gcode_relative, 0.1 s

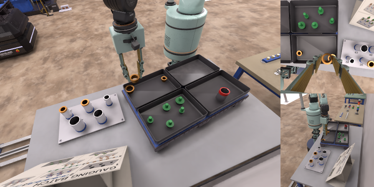R -545 -422 216, 2 1 -100, -100 -1 -2, 50. Base. Camera -647 -920 666, 16 62 -77, 94 -32 -7

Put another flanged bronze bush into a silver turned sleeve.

G91 G1 X-22.0 Y-6.6 Z-5.1 A0.0 B0.0 C0.0 S40.2
